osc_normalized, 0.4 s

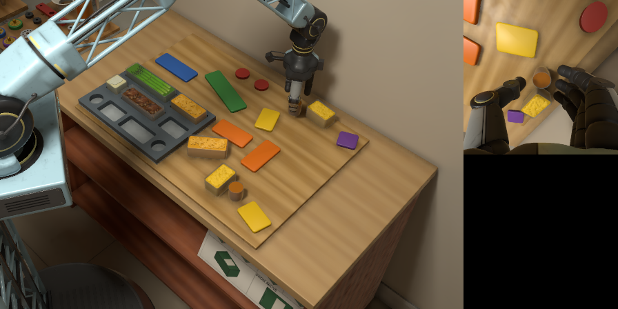R 839 282 80, 0 -1 -100, 49 87 -1, 58, tips 0 -41 175, 30 40 178, 0 39 178, -30 40 178. Base. Camera 280 -861 1243, 20 63 -75, 96 -28 2

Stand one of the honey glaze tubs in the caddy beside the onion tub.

[-0.004, 0.001, -0.112, 0.000, 0.000, 0.000, 0.23, 0.000, 0.000, 0.000, 0.000, 0.000, 0.000, 0.000, 0.000, 0.000, 0.000, 0.000, 0.000, 0.000, 0.000, 0.000]
